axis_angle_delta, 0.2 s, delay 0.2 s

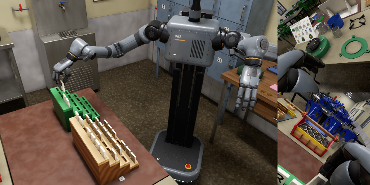R 505 -609 260, 16 -7 -98, 80 -58 17, 2, tips 16 37 122, 24 55 124, 6 55 124, -14 42 57. L 518 277 380, 0 0 -100, -100 0 0, 96, tips 17 13 122, 29 -106 123, 6 -107 125, -18 -107 121. Camera 1431 130 954, -79 -26 -56, -32 95 1

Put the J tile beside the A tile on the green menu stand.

right position: -0.8 -1.7 -4.2; rotation: 0.96 -0.22 -0.16 0.1; gripper: 0.0; thumb: 0.6 3.5 -1.8; index: -0.2 -1.9 -0.9; middle: 0.0 -1.5 -0.9; ring: 0.0 -0.1 0.1
left position: 0.0 0.0 0.0; rotation: 0.55 0.23 0.80 0.1
